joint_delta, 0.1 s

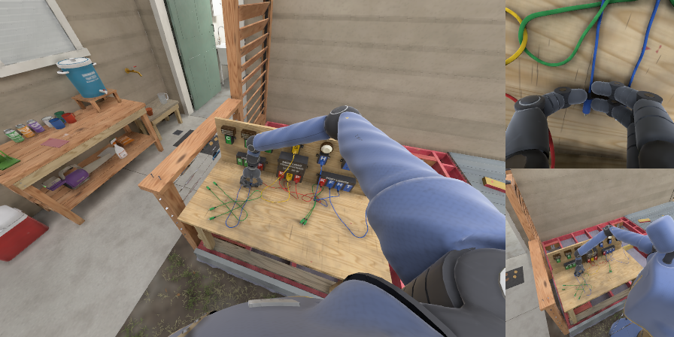R joints 80 25 -117 76 -54 -1 71, 836 -159 3, 2 7 -100, 32 94 7, 6, tips 0 -16 159, 15 12 160, -15 13 161. Torso joints 914. Camera 138 -23 911, 68 -15 -72, -21 -98 0

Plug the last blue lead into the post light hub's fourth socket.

R500500500499500501500501t500498500i500495500m500502500
